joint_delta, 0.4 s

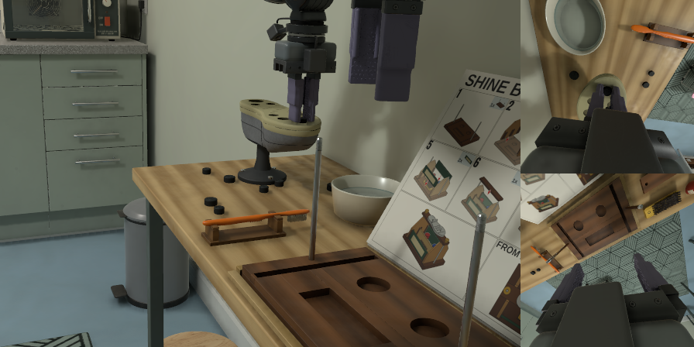R joints -20 6 -15 122 3 -101 13, 299 -179 291, 0 0 -100, 0 -100 0, 94. L joints -14 11 9 96 -60 -76 -19, 306 297 164, 0 0 -100, -95 -31 0, 16. Torso joints 745. Base. Camera 137 -757 367, 9 96 -28, 100 -8 4

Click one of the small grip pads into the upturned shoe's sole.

R500500500503500497500500 L498505494497510505500484 T499 B500500500
